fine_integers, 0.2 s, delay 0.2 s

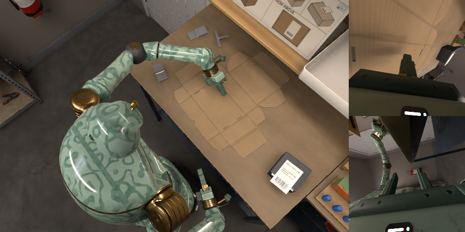R 254 -169 -2, 41 91 0, -1 0 -100, 50. L 575 31 49, 0 -64 -77, 0 -77 64, 0. Base. Camera 159 -331 1225, 14 34 -93, 77 -63 -12
25384,-16926,-229,-15440,3406,-3159,5013,57542,3094,4910,24447,75,24,0,0,0,0

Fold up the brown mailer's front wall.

25374,-16914,-228,-15435,3400,-3159,5013,57611,3043,1938,24434,61,122,0,3,13,-2
